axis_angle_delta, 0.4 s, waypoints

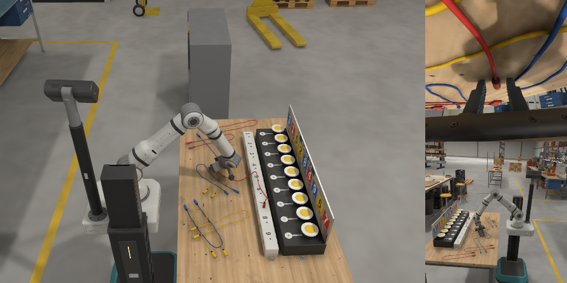R 298 -413 16, 57 42 -71, -60 80 1, 32. Base. Camera -1344 -327 1480, 79 -4 -62, -4 -100 1

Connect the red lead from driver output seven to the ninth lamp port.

position: 0.0 0.0 0.0; rotation: -0.89 -0.23 -0.40 0.1; gripper: 0.0
base: 0.0 0.0 0.0
